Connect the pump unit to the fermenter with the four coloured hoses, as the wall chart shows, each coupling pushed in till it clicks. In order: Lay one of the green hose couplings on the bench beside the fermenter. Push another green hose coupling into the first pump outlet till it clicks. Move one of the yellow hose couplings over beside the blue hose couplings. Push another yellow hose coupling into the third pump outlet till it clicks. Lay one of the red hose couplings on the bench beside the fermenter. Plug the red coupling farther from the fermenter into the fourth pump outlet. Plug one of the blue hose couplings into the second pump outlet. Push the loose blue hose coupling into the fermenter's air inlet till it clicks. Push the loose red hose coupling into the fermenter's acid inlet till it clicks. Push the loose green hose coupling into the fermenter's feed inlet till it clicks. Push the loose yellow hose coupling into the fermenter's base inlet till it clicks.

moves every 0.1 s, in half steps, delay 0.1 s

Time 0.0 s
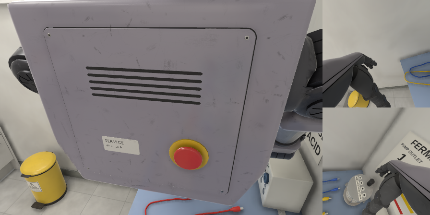C529 R595591448501600505585496553096t515488623i526605624m505606625r484606622l460602603e575595368 L475603475505600506515506401096t515512623i526395624m505394625r484394622l460398603e475600381

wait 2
Rr501490501l500498501
Rr504458494l505476507
Rr505437467l511447495
Rr504448447l512439467
Rr501476456l507460453
Rr500495478l502488465
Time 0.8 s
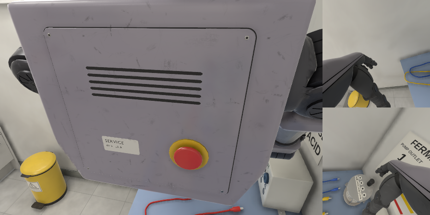C529 R595591448501600505585496553096t515488623i526605624m505606625r488551604l469562607e575595368 L475603475505600506515506401096t515512623i526395624m505394625r484394622l460398603e475600381

Rr500499493l499501484
Rr500500495l500501494
B502503501
Rl500500498 B506512504
B511523509
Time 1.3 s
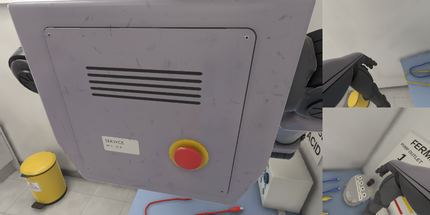C529 R594591448501600505585496553096t515488623i526605624m505606625r489540567l473537561e575595368 L475603475505600506515505401096t515512623i526395624m505394625r484394622l460398603e475600381

B516534513
B521544516
B525551519
B527556521
B527557521
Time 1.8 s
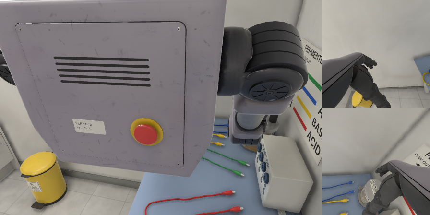C529 R571591466501600505582496557096t515488623i526605624m505606625r489540566l473538560e556595385 L450603488504600507520506402096t515512623i526395624m505394625r484394622l460398603e455600393

B527557520
B526554520
B523547518
B519539515
B514529510
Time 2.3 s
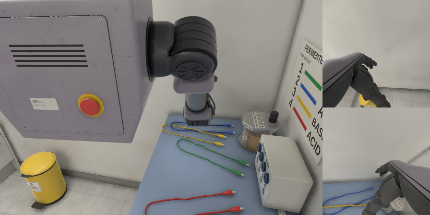C529 R534591492501600505578496563096t515488623i526605624m505606625r489540566l473538560e525595410 L411603504504600507528506404096t515512623i526395624m505394625r484394622l460398603e424600410

B508517506
hold
hold
hold
hold
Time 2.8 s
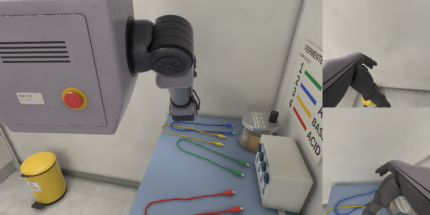C529 R523591498501600505576496565096t515488623i526605624m505606625r489540566l473538560e516595416 L401603508504600507530505405096t515512623i526395624m505394625r484394622l460398603e415600414

hold
hold
R503500500501502498500
R516502502505512496500t500503501i500497501m500496500
R533504502511522491500t500507501i499493501m500493500
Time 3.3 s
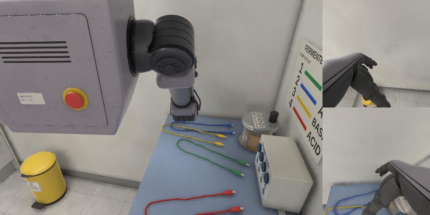C529 R524591498501600505577496564096t515488623i526605624m505606625r489540566l473538560e516595416 L401603508504600507530506405096t515512623i526395624m505394625r484394622l460398603e415600414

R556504498521534485500t500510501i499490501m500490500
R571502495528544478500t500511501i499490500m500489500
R577496489532548474500t500511500i499490500m500489500
R577490482534546473500t500511500i499490500m500489500
R578482475537544470500t500511500i499489500m500489500
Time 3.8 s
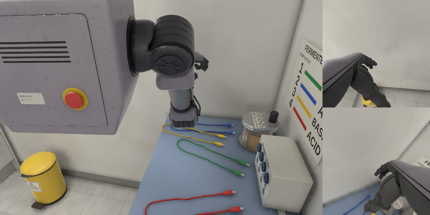C529 R540592498520595522591473533076t515501625i525592626m505593625r489540566l473538560e515599411 L401603508504600507530505405096t515512623i526395624m505394625r484394622l460398603e415600414

R577474469538542465500t500511500i499490500m500489500
R569466463537536463500t500511500i499490500m500489500
R562460459538532458500t500510500i499490500m500489500
R556452454537530455500t500509500i499489500m500489500
R545446451536524454500t500509500i499494500m500495500
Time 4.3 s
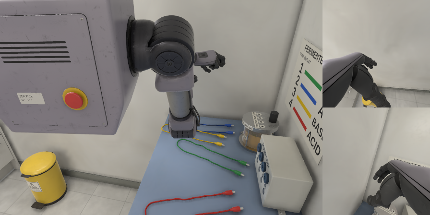C529 R561583490558572539581442486043t515517625i523576626m505575625r489540566l473538560e514604402 L401603508504600507530505405096t515512623i526395624m505394625r484394622l460398603e415600414

R536438447536518450500t500503500i499494500m500495500
R526434444535514449500t500504500
R511430444533510445500t500504499i500496499m500497499r500500499
R499426447530506442500t501515497i499492498m500493498r500500497l500500498
R483426448526500440500t500501500i500500499m500499500r500500499l500500499
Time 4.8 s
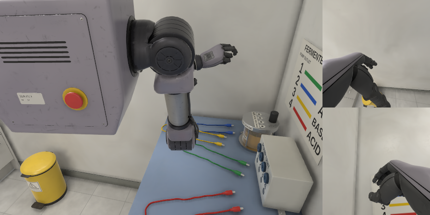C529 R570564476587524544545424453026t515526625i522566626m505567625r489540566l473538560e511608392 L401603508504600507530505405096t515512623i526395624m505394625r484394622l460398603e415600414

R471428452522494439500i500502501m500501501r500500501l500500501
R456432455516488437500l500500501
R445436460509484437500
R434444469500480438500
R423452476495476439500
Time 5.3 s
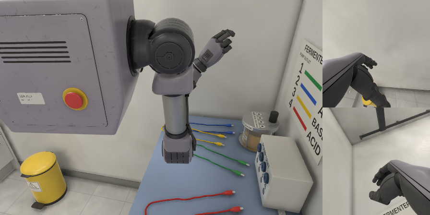C529 R561543464580469550505420441024t515527624i522567626m505567625r489540566l473538560e508611380 L401603508504600507530505405096t515512623i526395624m505394625r484394622l460398603e415600414

R417466484487474443500
R413482491479474447500
R411496497471474452500
R413512504463474456500
R419528510454476461500
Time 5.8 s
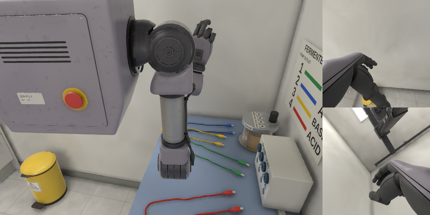C529 R537534461543447573477416452025t515527624i522567626m505567625r489540566l473538560e504613366 L401603508504600507530505405096t515512623i526395624m505394625r484394622l460398603e415600414

R431544514448482470500
R451562516444490479500
R473576520441498486500
R499586519439506495500
R517590517442514502500
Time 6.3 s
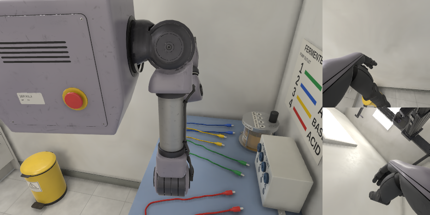C529 R521549466523481596460409492025t515527624i522567626m505567625r489540566l473538560e502612351 L401603508504600507530505405096t515512623i526395624m505394625r484394622l460398603e415600414

R531594512445520507500
R540594509450522511500
R542590506455520511500
R545592506455520511500
R550594502456524513500
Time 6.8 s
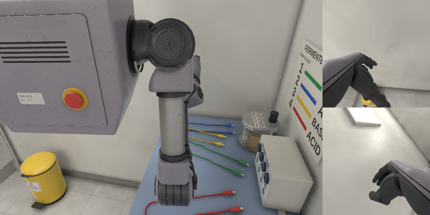C529 R529576469538530588469415542025t515527624i522567626m505567625r489540566l473538560e504610343 L401603508504600507530506405096t515512623i526395624m505394625r484394622l460398603e415600414

R550588499458524514500
R552588496459526515500
R556586491459530515500
R561582485458534517500
R563576482461538516500
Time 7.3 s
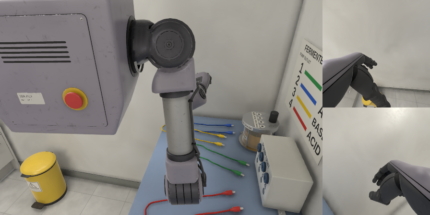C529 R544602467549565558494437577025t515527624i522567626m505567625r489540566l473538560e510610345 L401603508504600507530506405096t515512623i526395624m505394625r484394622l460398603e415600414

R568570475462544515500
R571562467465550514500
R571548460469552512500
R570540455470556510500
R565526451472558507500
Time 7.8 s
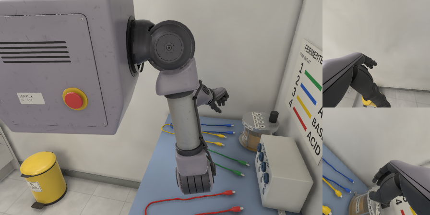C529 R563621457552585511536467587025t515527624i522567626m505567625r489540566l473538560e519610354 L401603508504600507530506405096t515512623i526395624m505394625r484394622l460398603e415600414

R562516446475560504500
R554506443480560500500
R548498441481560499500
R535492451487550498500
R521492468491534496500
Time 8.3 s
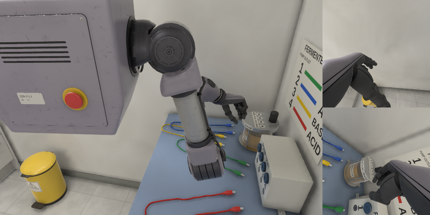C529 R579625440542584466579484559025t515527624i522567626m505567625r489540566l473538560e528609364 L401603508504600507530506405096t515512623i526395624m505394625r484394622l460398603e415600414

R509496484494518498500
hold
hold
R500500500500500500500
hold
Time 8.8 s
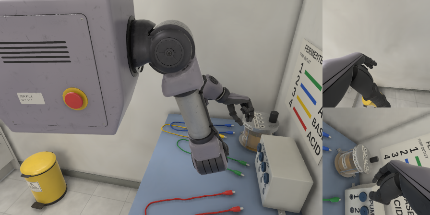C529 R581623435537582456587485546025t515527624i522567626m505567625r489540566l473538560e530608368 L401603508504600507530506405096t515512623i526395624m505394625r484394622l460398603e415600414

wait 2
R501516496500496500500
R500536490498492499500
R499564482498486499500
R499588474500480500500
R498602469500476500500
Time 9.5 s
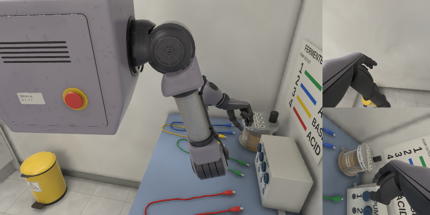C529 R581631434540581458584485551025t515527624i522567626m505567625r489540566l473538560e529609362 L401603508504600507530506405096t515512623i526395624m505394625r484394622l460398603e415600414

R500602470498476499500
R502596474498478499500
R505586479500480500500
R506560485502488501500
R506534492503494500500
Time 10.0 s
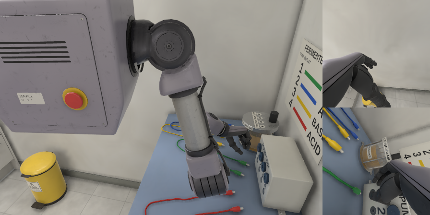C529 R582657427548580466572486568025t515527624i522567626m505567625r489540566l473538560e526608348 L401603508504600507530505405096t515512623i526395624m505394625r484394622l460398603e415600414

R504516498
hold
hold
hold
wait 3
R500510500495500494500
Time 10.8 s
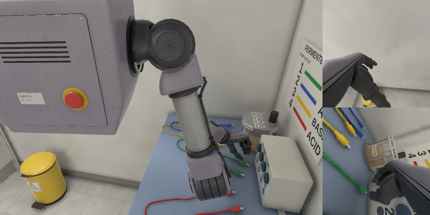C529 R583662425549581468570485569025t515527624i522567626m505567625r489540566l473538560e526607346 L401603508504600507530506405096t515512623i526395624m505394625r484394622l460398603e415600414

R499522502490502490500
R496532502489502487500
R499536502491500489500
R499532502493498492500
R499524502495500494500
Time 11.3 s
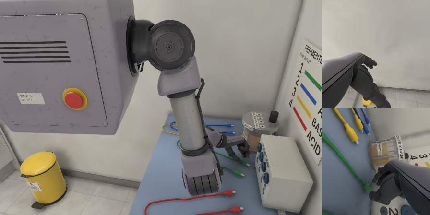C529 R583667426556574462569484570025t515527624i522567626m505567625r489540566l473538560e522610352 L401603508504600507530506405096t515512623i526395624m505394625r484394622l460398603e415600414

R500514500496500495500
R498510499498500496500t500503500i500496500m500498500
R500504500498500496500t500506500i499493500m500495500
R500502500i499493500m500495500
R500502500497500498500t500505500i499493499m500494500
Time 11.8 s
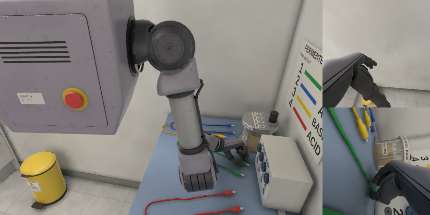C529 R583671426559570459569483571020t515529625i522563626m505565626r489540566l473538560e520610355 L401603508504600507530506405096t515512623i526395624m505394625r484394622l460398603e415600414

R500500500498500496500t500505500i499493499m500494500
R499500502498500496500t500500499i500498499m500494500
R500500500497500498500t500500499m500494499
R500500500497500498500m500497499
R500502500498500496500t501511498i499494499r500500499l500500499
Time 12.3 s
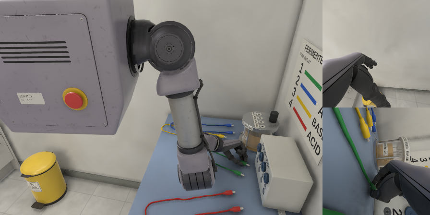C529 R583671426561567458568483571011t514531624i521559626m505556626r489540566l473538560e519611356 L401603508504600507530506405096t515512623i526395624m505394625r484394622l460398603e415600414

R500502500498500496500t502520495i499490497m500495497r500500497l500500497
R500500500497500498500t503525492i499487496m500492496
R500496500m500490495r500500497
R497490500i499486495r500500497l500500498
R489478502t504520492i499485494r500500497l500500498
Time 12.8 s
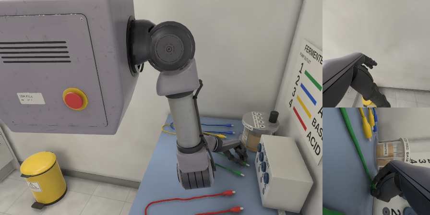C529 R583671426563564456568483572007t514535624i521559626m505556625r489540563l473538557e519611357 L401603508504600507530506405096t515512623i526395624m505394625r484394622l460398603e415600414

R478466506r500500497l500500498
R472462507r500500497l500500498
R474462506
R485474504r500501497l500501498
hold
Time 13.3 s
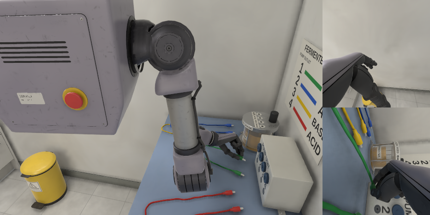C529 R578662427563565456568483572007t514534624i521558626m505555625r489540559l473538554e516611354 L401603508504600507530506405096t515512623i526395624m505394625r484394622l460398603e415600414

hold
Ri499485494r500501499l500501499
hold
R499494502501496498500
R500488507501490498500m500492496r500502499l500501499
R502492521500480497500
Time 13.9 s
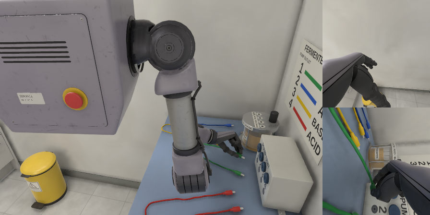C529 R577660428564564458566482573007t514534624i521558626m505555625r488542556l472539552e515611354 L401603508504600507530506405096t515512623i526395624m505394625r484394622l460398603e415600414

R505502538500474497500
R505512548500470497500
R506520549500468497500
R506528539500468497500
R504534528500470497500
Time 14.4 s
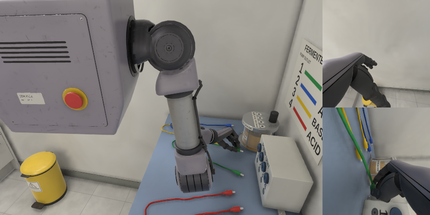C529 R578663439575562475545481587007t514534624i521558626m505555625r488544555l472540551e517611354 L401603508504600507530506405096t515512623i526395624m505394625r484394622l460398603e415600414

R501534516500476500500
R501530506500482500500
R501522498500488500500
R500512497500494500500
R498506499
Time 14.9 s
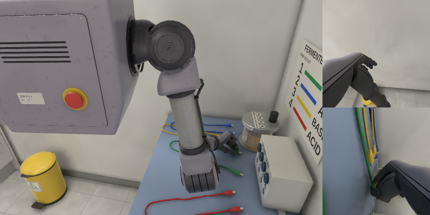C529 R579670442578561488529481594007t514535624i521558626m505555625r488544555l472540551e521610354 L401603508504600507530505405096t515512623i526395624m505394625r484394622l460398603e415600414

R500504500t503516495i499488496m500494497
R502502501500500503500t501505499i500496499m500498499
R502500501502498504500t500499500i500501500m500501500
R501500498502500504500
R501500498501500506500i500501500m500502500
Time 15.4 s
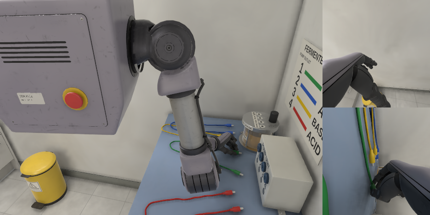C529 R579671442577562489528481594010t514533624i522560626m505555625r488544555l472540551e521610353 L401603508504600507530506405096t515512623i526395624m505394625r484394622l460398603e415600414

R500500500501500506500t500499500
R502498501501500506500t500497499i500502499m500503500
R503488500501500508500t500493500i501507499m500508500r500499503l500499502
R503476500502500511500t501493500m500509500r500499505l501498505
R503468500502500514500t501496501r500499505l501498506
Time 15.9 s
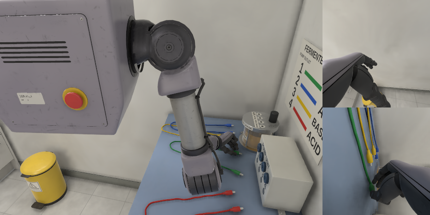C529 R579670442573568490530482594019t514528624i522564626m505561625r488543557l472539552e522609352 L401603508504600507530506405096t515512623i526395624m505394625r484394622l460398603e415600414

R501464498504500515500t501500500i500501500r500499505l500499505
R500476500502500511500t500501500r500499505l500500504
R500490500r500499504
Rm500501500r500498503
Rr500499502
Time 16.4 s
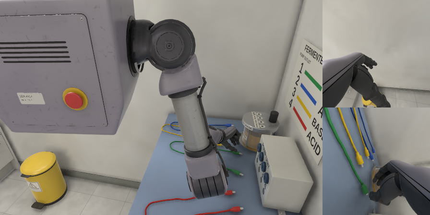C529 R579664442566574491531483594025t515526624i522567626m505566625r489541564l473538559e525608348 L401603508504600507530506405096t515512623i526395624m505394625r484394622l460398603e415600414

hold
hold
R500486497502504501500
R497472488502512501500
R487468456502522504500
R477472426502530507500
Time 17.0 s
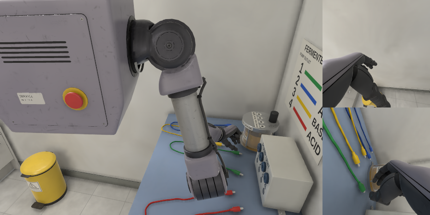C529 R579660440565575488537483591025t515527624i522567626m505567625r489540566l473538559e524608347 L401603508504600507530506405096t515512623i526395624m505394625r484394622l460398603e415600414

R473476404503536510500
R474484400504540508500
R482502413502536507500
R489520430501530506500
R498528459502520504500
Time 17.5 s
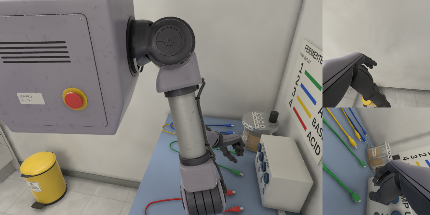C529 R572657416553580471565484575025t515527624i522567626m505567625r489540566l473538559e520605333 L401603508504600507530505405096t515512623i526395624m505394625r484394622l460398603e415600414

R503528482
R502516497
hold
hold
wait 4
R500510503494502495500
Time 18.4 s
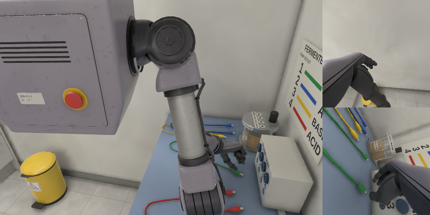C529 R572662411550581469569484570025t515527624i522567626m505567625r489540566l473538559e519604332 L401603508504600507530506405096t515512623i526395624m505394625r484394622l460398603e415600414

R498522506488504489500
R495532506489504487500
R496536502491502489500
R498532499494500491500
R500524500495500494500
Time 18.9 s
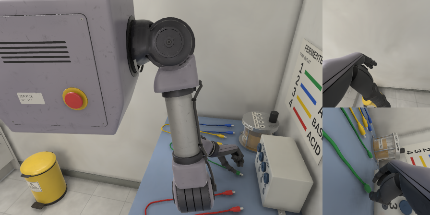C529 R572667412556574461570484570025t515527624i522567626m505567625r489540566l473538559e514608338 L401603508504600507530506405096t515512623i526395624m505394625r484394622l460398603e415600414

R499514502496500495500
R499508502498500496500t500501500i500498500m500499500
R500504500497500498500t500505500i499494500m500496500
R500502500497500498500
R500502500498500496500t500504500i499494500m500496500
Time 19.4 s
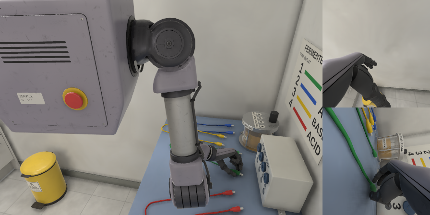C529 R572671412559569459569483570023t515528624i522565626m505566625r489540566l473538559e513609341 L401603508504600507530506405096t515512623i526395624m505394625r484394622l460398603e415600414

Rt500504500i499494500m500496500
R500500500497500498500t500504500i499494499m500496500
R500500500497500498500t500502500i500498499m500496500
R499500502498500496500t500499500m500496500
R500500500498500496500m500496501
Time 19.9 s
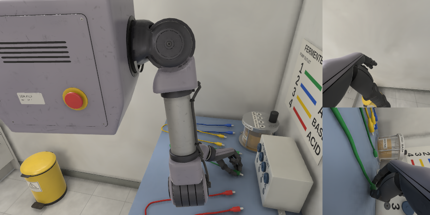C529 R572671412561567457569483571012t514532625i521559626m505560625r489540566l473538559e512609343 L401603508504600507530506405096t515512623i526395624m505394625r484394622l460398603e415600414

R500500500498500496500i500499500m500496500
Rm500495500
R499496502498500499500t501503499m500499499
R500490500t501511497i500497498m500497498r500500499l500500499
R500478500t501515496i500495498m500496497r500500497l500500497
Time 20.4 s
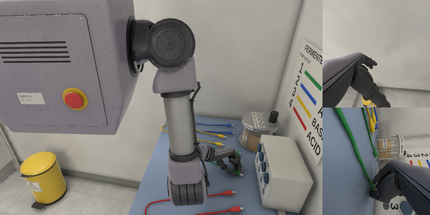C529 R572671412563564456568482571011t515530625i521559626m505554626r489540566l473538559e512609343 L401603508504600507530506405096t515512623i526395624m505394625r484394622l460398603e415600414

R501466498t501512497
R500460500t501512497i499493498m500494498r500500497
R500462500t501513496i499491497m500493497r500500497l500500498
R500476500i499490497l500500498
Rr500500497l500500498
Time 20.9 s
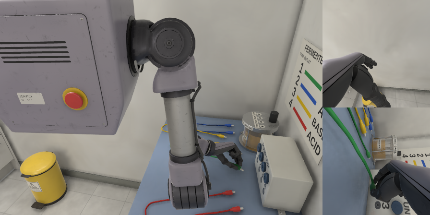C529 R572662412563564456568482571007t515534624i522559625m505554625r489540562l473538556e512609340 L401603508504600507530506405096t515512623i526395624m505394625r484394622l460398603e415600414

Rt502514496r500501497l500501498
Rt502515495l500501498
R500498500i499490496m500493496r500501497l500501498
R500492503497496500500t502516494r500501498l500501498
R501486506492490501500r500501498l500501498
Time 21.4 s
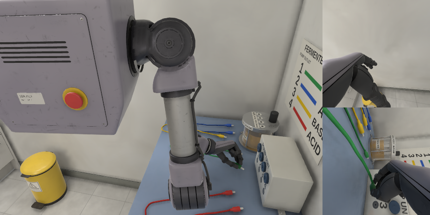C529 R572661412563564456568482571007t514534624i521559625m505554625r488541558l473539553e512608340 L401603508504600507530506405096t515512623i526395624m505394625r484394622l460398603e415600414

R505486514482482504500t502517494r500501499
R508488523474474506500m500492496
R509492531471468506500i499489496
R508494533468466506500t502519493i499488495
R509496531468466506500
